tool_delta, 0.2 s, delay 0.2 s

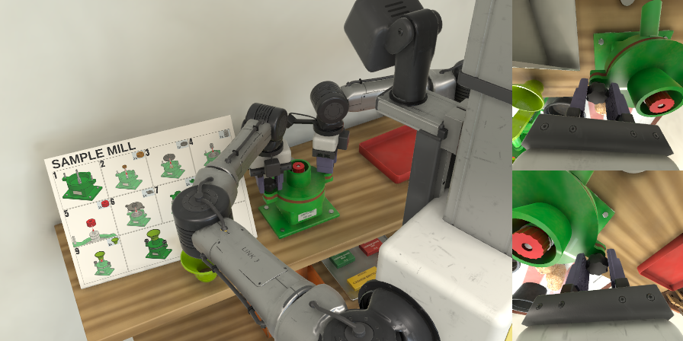R 128 894 1101, 0 100 0, 30 0 95, 31. L -12 893 1033, 0 100 0, 98 0 22, 31. Base. Camera 1026, -3 64 77, 100 5 0

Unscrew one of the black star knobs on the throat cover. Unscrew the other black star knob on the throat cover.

R499499500500500404469 L501500500500500405469 B500500500
